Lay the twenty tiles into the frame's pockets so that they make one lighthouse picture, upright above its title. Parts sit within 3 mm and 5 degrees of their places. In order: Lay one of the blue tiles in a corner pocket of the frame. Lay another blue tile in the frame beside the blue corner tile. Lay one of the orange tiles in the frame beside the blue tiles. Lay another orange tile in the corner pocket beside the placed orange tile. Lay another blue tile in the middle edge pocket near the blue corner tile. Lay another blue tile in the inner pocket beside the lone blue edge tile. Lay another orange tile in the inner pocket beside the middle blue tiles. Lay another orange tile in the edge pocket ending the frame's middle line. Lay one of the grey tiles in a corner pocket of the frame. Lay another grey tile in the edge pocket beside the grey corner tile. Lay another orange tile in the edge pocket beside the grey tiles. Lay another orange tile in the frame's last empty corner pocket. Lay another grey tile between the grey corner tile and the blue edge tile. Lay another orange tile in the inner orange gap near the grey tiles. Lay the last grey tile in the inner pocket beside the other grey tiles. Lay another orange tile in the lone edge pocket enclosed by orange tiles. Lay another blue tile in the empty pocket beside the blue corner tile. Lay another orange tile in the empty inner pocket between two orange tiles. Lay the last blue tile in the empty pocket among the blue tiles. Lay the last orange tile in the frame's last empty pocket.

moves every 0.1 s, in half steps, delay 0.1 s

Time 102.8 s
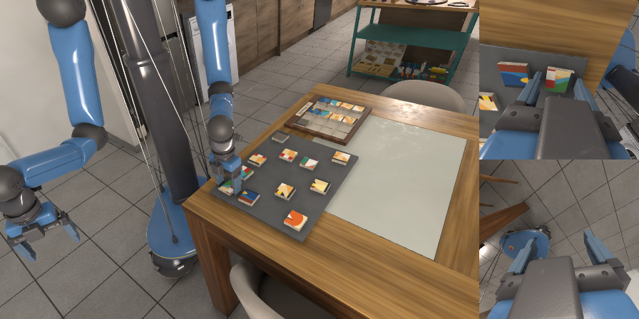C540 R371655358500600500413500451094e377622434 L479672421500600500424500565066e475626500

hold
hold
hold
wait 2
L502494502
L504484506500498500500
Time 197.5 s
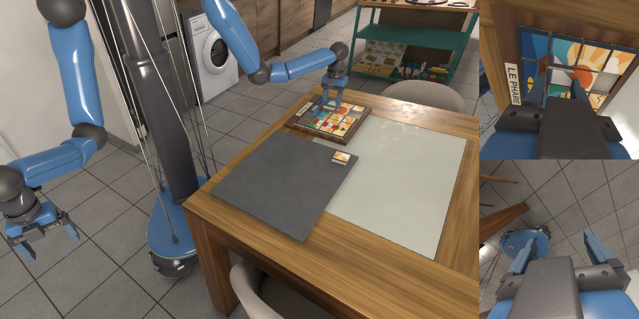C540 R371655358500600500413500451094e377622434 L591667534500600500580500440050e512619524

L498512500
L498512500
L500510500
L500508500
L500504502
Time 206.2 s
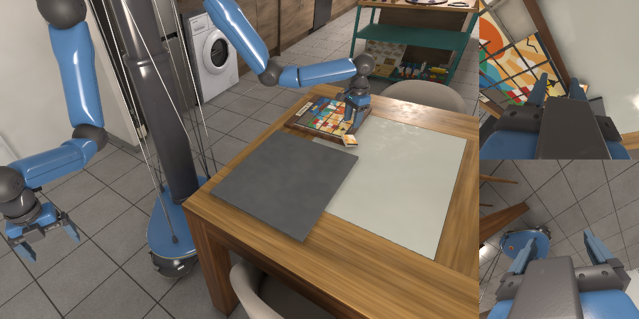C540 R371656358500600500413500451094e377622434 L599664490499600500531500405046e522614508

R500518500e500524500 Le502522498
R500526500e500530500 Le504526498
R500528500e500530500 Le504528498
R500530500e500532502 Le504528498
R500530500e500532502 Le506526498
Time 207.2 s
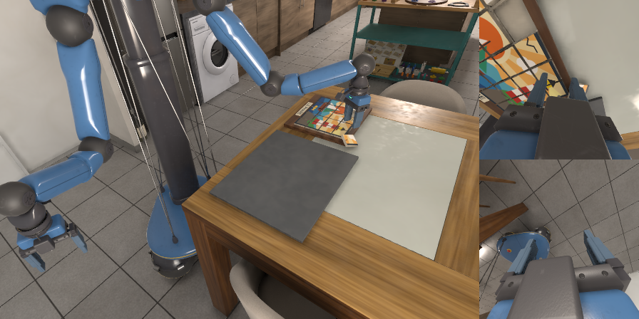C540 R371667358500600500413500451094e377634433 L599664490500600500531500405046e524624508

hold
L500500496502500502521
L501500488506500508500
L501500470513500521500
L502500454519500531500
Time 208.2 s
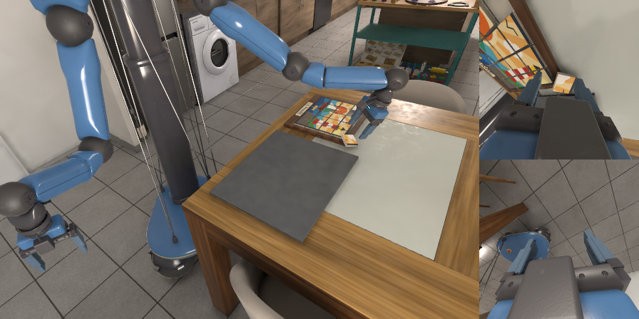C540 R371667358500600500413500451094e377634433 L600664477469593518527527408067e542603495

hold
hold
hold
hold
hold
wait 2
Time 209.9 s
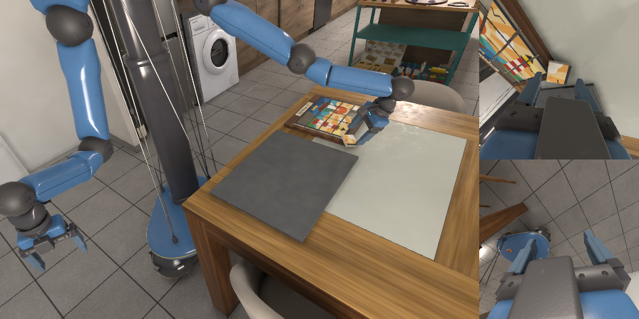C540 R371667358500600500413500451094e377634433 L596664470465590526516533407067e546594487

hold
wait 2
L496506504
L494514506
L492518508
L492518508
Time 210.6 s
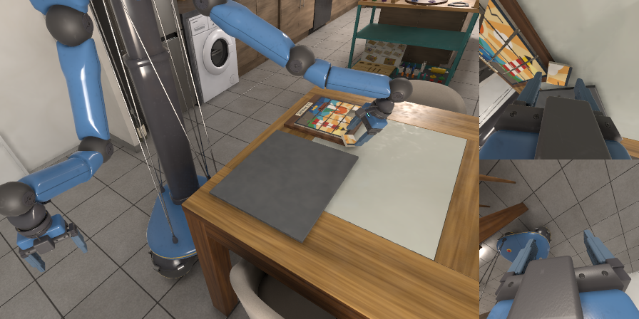C540 R371667358500600500413500451094e377634433 L595666471465590526516533407067e545596488

L492520506
L494518506
L496510504
L498506502
hold
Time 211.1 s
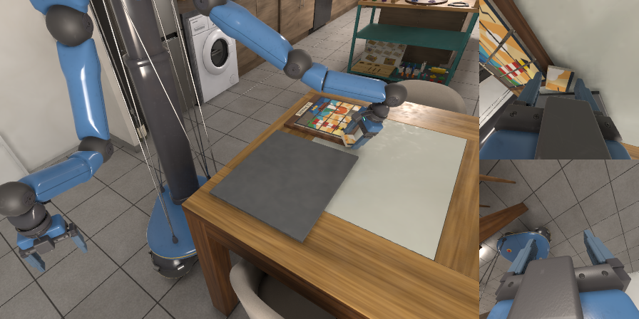C540 R371667358500600500413500451094e377634433 L594670472465590526516533407067e543599489

hold
hold
L500498500500500500479
hold
hold
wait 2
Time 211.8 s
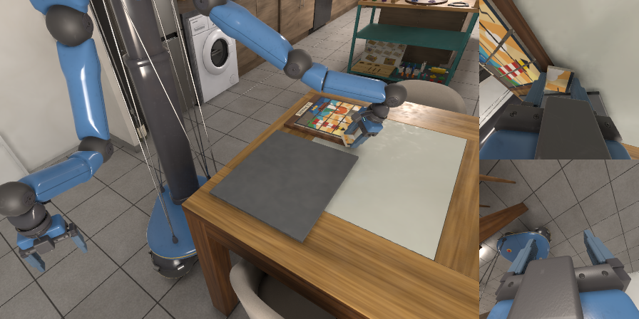C540 R371667358500600500413500451094e377634433 L594671472465590526516533407050e543599489

hold
hold
L500500500500500500495
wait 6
L500496500494500494500
L500490500491500488500
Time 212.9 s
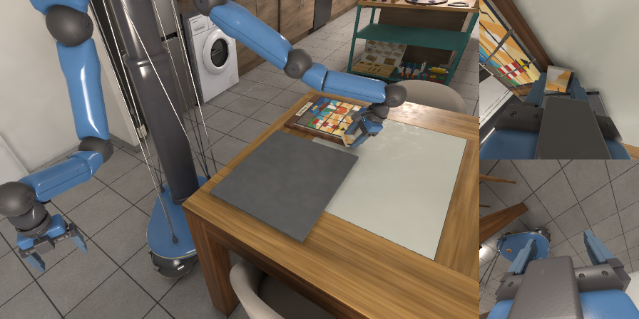C540 R371667358500600500413500451094e377634433 L594671472465590526516533407049e543599489

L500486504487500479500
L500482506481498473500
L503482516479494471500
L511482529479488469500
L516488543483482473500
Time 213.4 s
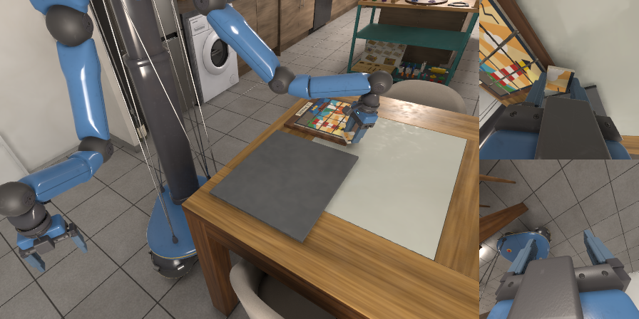C540 R371667358500600500413500451094e377634433 L594667474485598511523515404049e530617497

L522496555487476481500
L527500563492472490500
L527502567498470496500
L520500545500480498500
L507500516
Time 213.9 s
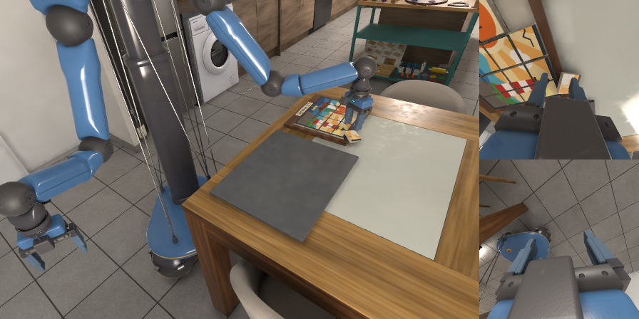C540 R371667358500600500413500451094e377634433 L600665489500600500546500411045e525624507

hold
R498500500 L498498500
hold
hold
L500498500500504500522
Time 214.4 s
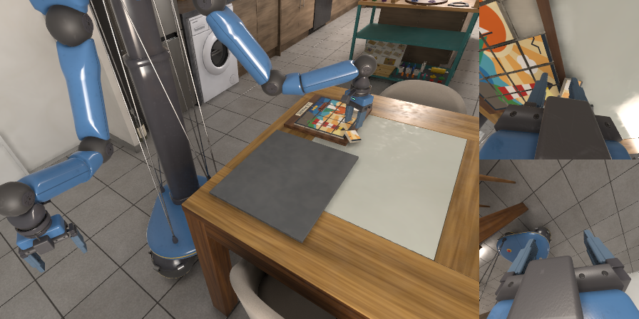C540 R371667358500600500413500451094e377634433 L601665491500600500548500412045e525623508

L500496498502510502500
L500496492504522506500
L501496488506540510500
L499496482507560514500
L499498478505574518500
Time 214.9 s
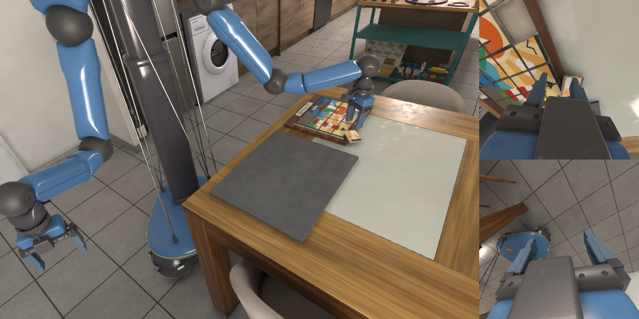C540 R371667358500600500413500451094e377634433 L601664489496600503531504405054e528621506

L499498476503582524500
L499498474503586526500
L499498474499586528500
L499498474497584532500
L501496476493582532500
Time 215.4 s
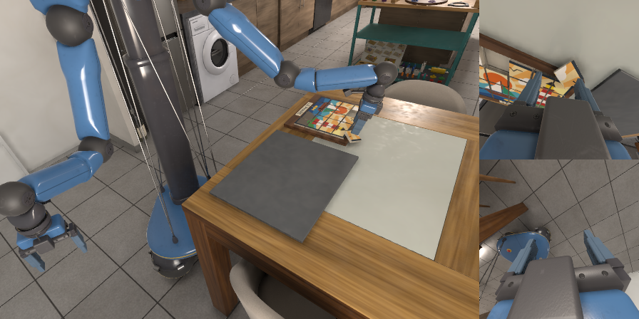C540 R371667358500600500413500451094e377634433 L601664483480597515454504411067e537611499

L501496476491576532500
L499498482491560528500
L499498486493544522500
L500500492495526512500
L500500496496512506500
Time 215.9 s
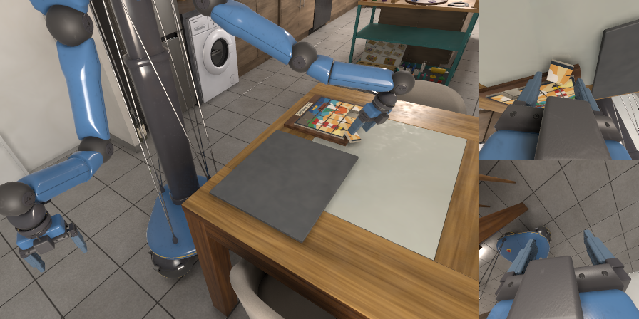C540 R371667358500600500413500451094e377634433 L601664477466591526412480456067e548592490

L500502500498504502500
hold
L500500500
L500500500500500500500
hold
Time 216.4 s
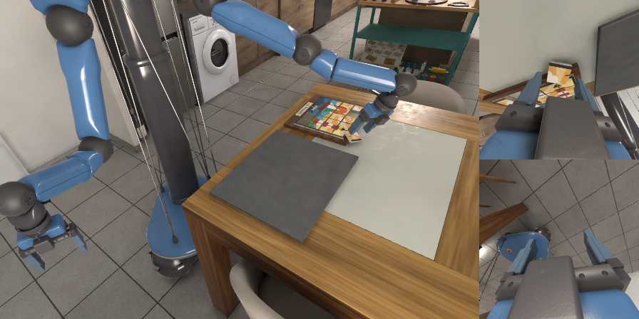C540 R371667358500600500413500451094e377634433 L601664477466590526411477462067e550588489

L500498500
hold
hold
L498508504
L494516506502500502500
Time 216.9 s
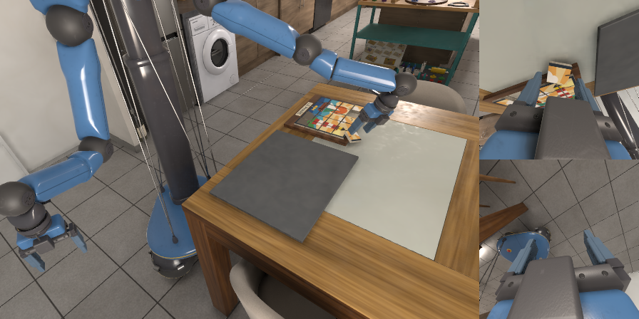C540 R371667358500600500413500451094e377634433 L601664476466590526410477462067e550588489

L492522508
L492522508e496512504
L492524508e488526505
L494518506e492520504
L496510504e494512502
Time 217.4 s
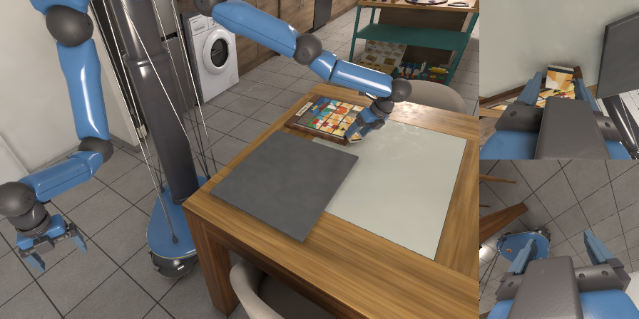C540 R371667358500600500413500451094e377634433 L599670478465590527411476462067e550588490

L498504502e496506502
L498502502e498502500
hold
hold
L500500500500500500478
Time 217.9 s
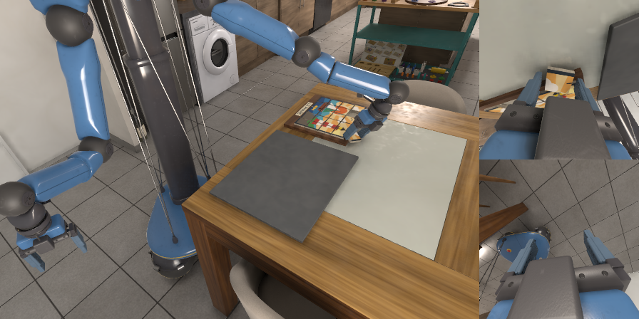C540 R371667358500600500413500451094e377634433 L598671479465590527411476462067e550590490

hold
L500500500
hold
hold
hold
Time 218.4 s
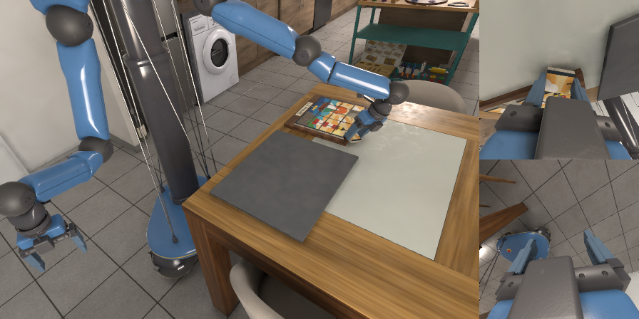C540 R371667358500600500413500451094e377634433 L598672479465590527411476462049e550589490

hold
L500500500500500500494
hold
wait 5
L500496500496500496500
L500492500494500492500
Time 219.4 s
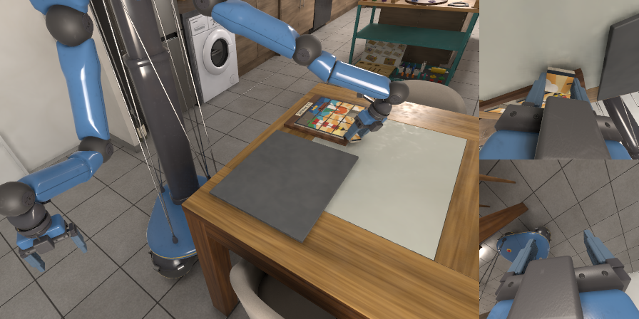C540 R371667358500600500413500451094e377634433 L598672479465590527411477462049e550588490

L496492502492500492500
L498488502489500485500
L500484504485500479500
L502482510483498477500
L505484520481492473500
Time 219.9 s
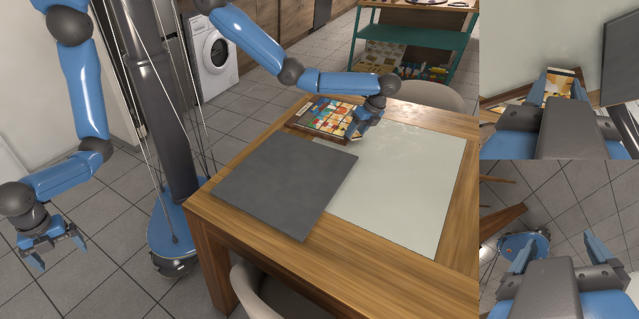C540 R371667358500600500413500451094e377634433 L599669479477596518408485464049e537610496

L510486534479486469500
L516490549483480475500
L521496561489474483500
L525500567494472492500
L525500569498472498500
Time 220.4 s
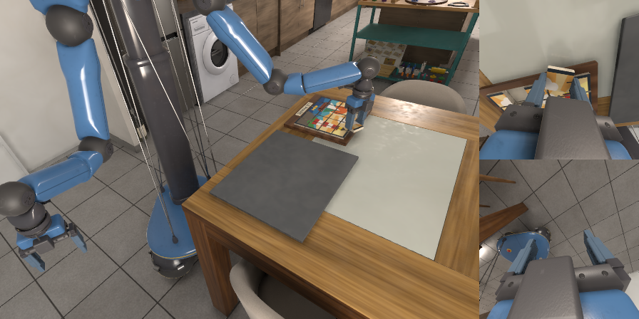C540 R371667358500600500413500451094e377634433 L602666490499600501413500451049e527622507

L525500567500470500500
L525500567502470500500
L525500567500472500500
L521502563500474500500
L518506549500480500500
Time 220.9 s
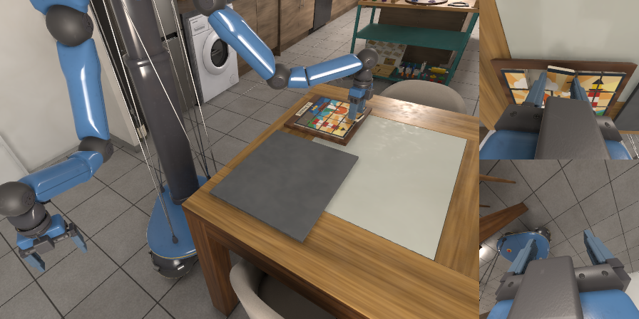C540 R371667358500600500413500451094e377634433 L609666509500600500430500429049e531620515

L514506535500486500500
L507506520502490498500
L504504510
hold
hold
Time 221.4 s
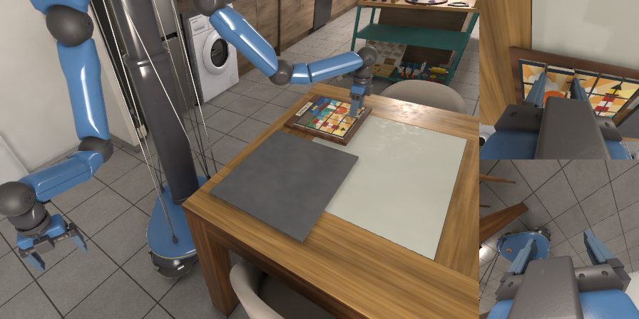C540 R371667358500600500413500451094e377634433 L613668518500600500440500420049e533618519

hold
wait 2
L498504500
L496508502
L498510502
L500510500
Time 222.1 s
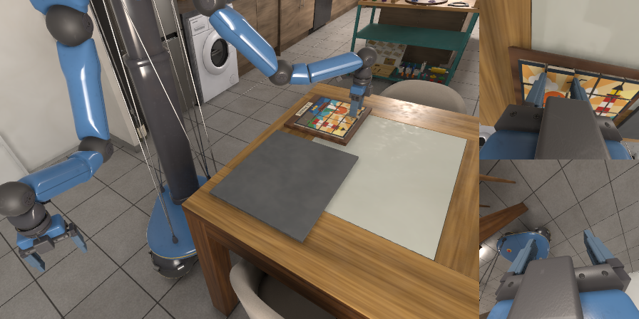C540 R371667358500600500413500451094e377634433 L612669518500600500440501420049e533619519

L500508500
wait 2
L498500500
hold
L500500500
L500500500498500502510
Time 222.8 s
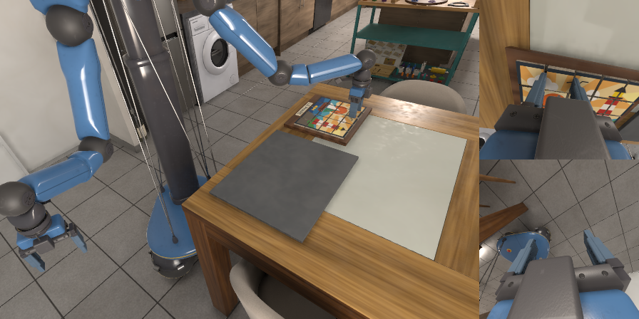C540 R371667358500600500413500451094e377634433 L612671518500600500440501420049e532619519

L500500500500500500507
L500500500500500500500
L500500500
hold
hold
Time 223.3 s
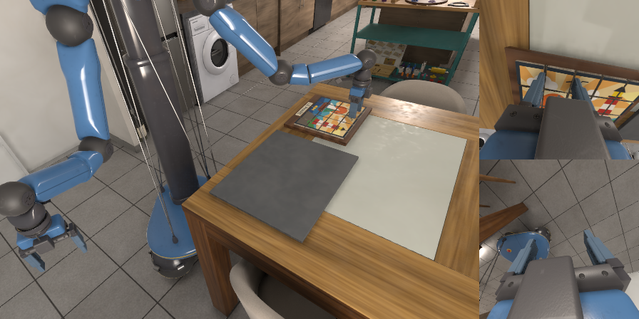C540 R371667358500600500413500451094e377634433 L612671518500600500440500420056e533619519

hold
hold
L498490498500500500538
L494478490
L483470471
L472468453
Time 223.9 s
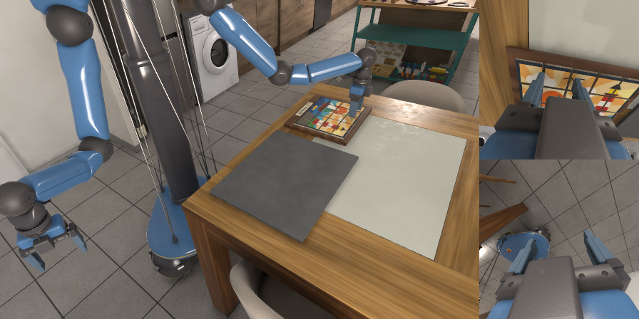C540 R371667358500600500413500451094e377634433 L611668516500600500440500420063e532619519

L461476430
L450488412
L444496401
L442498397
L441500395
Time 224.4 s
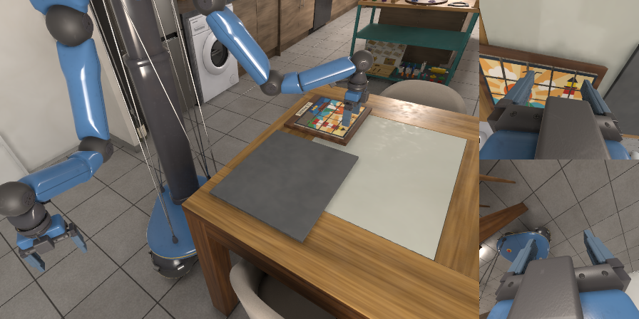C540 R371667358500600500413500451094e377634433 L598663494500600500440500420094e524625510

L441500395
L441500395
L440500397
L440500397
L441500395
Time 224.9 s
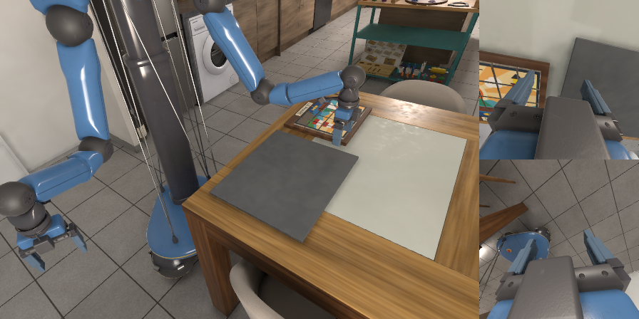C540 R371667358500600500413500451094e377634433 L582663464500600500440500420094e515628500

L441500395
L442500397
L444498401
L448498408
L457500424
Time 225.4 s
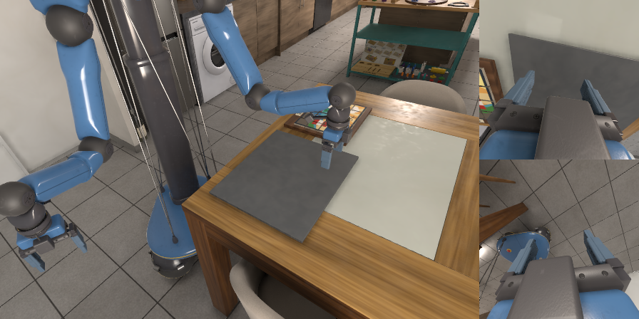C540 R371667358500600500413500451094e377634433 L566663436500600500440500420094e509627489

L469498443
L481498467
L491500486
hold
hold
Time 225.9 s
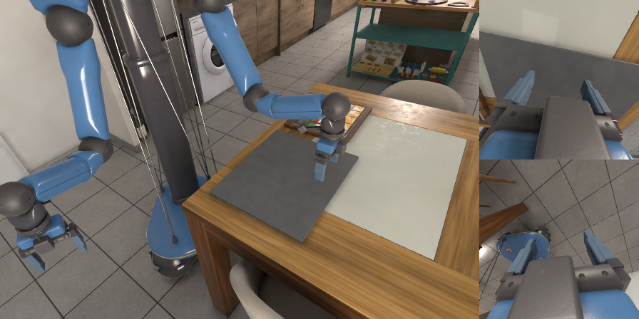C540 R371667358500600500413500451094e377634433 L559663425500600500440500420094e508625482

hold
hold
hold
hold
hold
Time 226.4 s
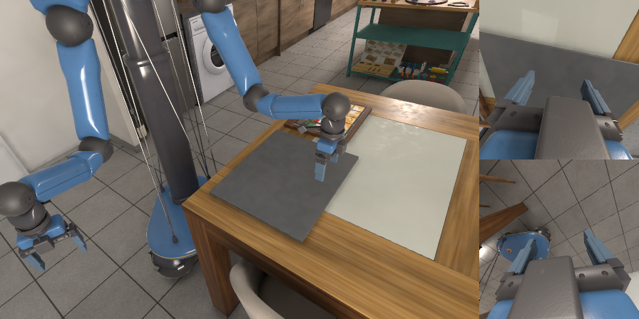C540 R371667358500600500413500451094e377634433 L559663425500600500440500420094e508625482

hold
hold
hold
hold
hold
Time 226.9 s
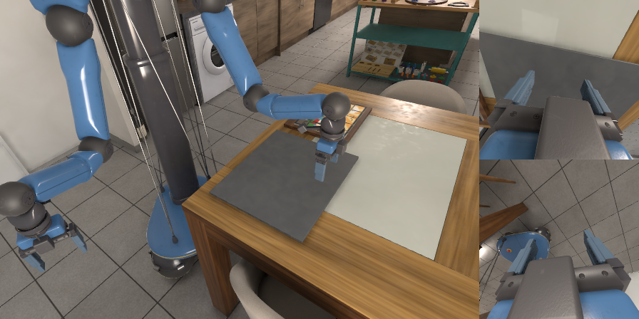C540 R371667358500600500413500451094e377634433 L559663425500600500440500420094e508625482

done
